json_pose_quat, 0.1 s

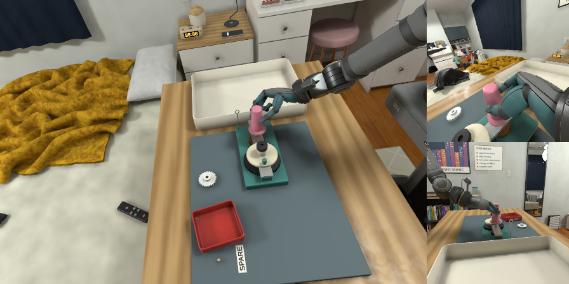R 579 -27 134, 70 44 -56, 53 -85 0, 13, tips 13 21 104, 13 57 105, 5 37 55. Base. Camera 669 484 634, 6 -66 -75, -99 7 -14
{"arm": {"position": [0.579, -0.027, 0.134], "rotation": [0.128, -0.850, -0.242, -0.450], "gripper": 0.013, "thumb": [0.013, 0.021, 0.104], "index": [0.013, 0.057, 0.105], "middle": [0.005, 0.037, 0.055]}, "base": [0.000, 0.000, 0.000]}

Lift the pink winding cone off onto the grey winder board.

{"arm": {"position": [0.578, -0.027, 0.135], "gripper": 0.000, "thumb": [0.018, 0.060, 0.084], "index": [0.020, 0.019, 0.083], "middle": [0.005, 0.038, 0.053]}}
